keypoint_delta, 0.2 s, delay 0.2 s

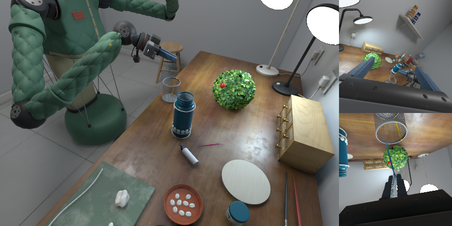R 32 317 697, 91 42 -3, 0 6 100, 9. L 85 121 1043, 36 7 -93, -86 -37 -36, 110. Camera 530, 3 66 75, 100 -5 0

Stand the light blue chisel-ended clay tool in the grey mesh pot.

R508518514502488488507484479 L500500500500500501501500501
